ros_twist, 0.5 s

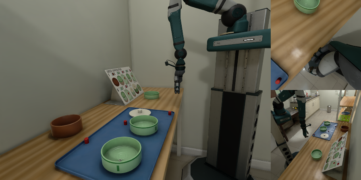R 259 -214 116, 50 34 -80, -65 -46 -60, 20, tips 15 29 125, 24 64 125, 6 65 125. Base. Camera 1003 309 327, -59 -78 -22, -79 62 -5

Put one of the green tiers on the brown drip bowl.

twist: {linear: {x: -0.002, y: -0.001, z: 0.000}, angular: {x: 0.00, y: 0.00, z: 0.00}}
gripper: {position: 0.020}
thumb: {thumb_x: 0.000, thumb_y: 0.000, thumb_z: 0.000}
index: {index_x: 0.000, index_y: 0.000, index_z: 0.000}
middle: {middle_x: 0.000, middle_y: 0.000, middle_z: 0.000}
cmd_vel: {linear: {x: 0.001, y: 0.000}, angular: {z: 0.116}}
